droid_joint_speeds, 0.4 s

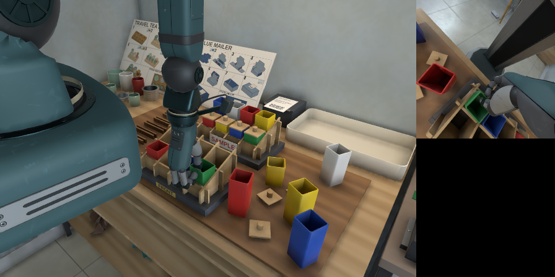R joints -21 48 134 1 -171, 366 95 89, 55 11 -83, -81 -17 -56, 0, tips 19 54 119, 23 64 102, 4 65 109. Torso joints 748. Base. Camera 19 -326 498, 57 64 -51, 75 -67 0

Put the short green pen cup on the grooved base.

[0.01, 0.08, -0.04, -0.04, -0.01, 1.00, 0.000, 0.000, 0.000, 0.000, 0.000, 0.000, 0.000, 0.000, 0.000, 0.000, 0.000, 0.000, 0.000]
